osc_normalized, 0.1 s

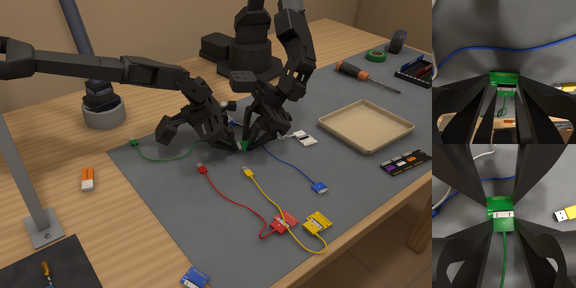R 309 132 17, 27 44 -85, 84 -55 -2, 25. L 325 165 16, -27 -42 -86, 83 -55 1, 34. Camera 740 -326 498, -58 55 -61, 69 72 -1

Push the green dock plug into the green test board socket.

[0.000, 0.000, 0.000, 0.000, 0.000, 0.000, -0.30, 0.000, 0.000, 0.000, 0.000, 0.000, 0.000, 0.28]
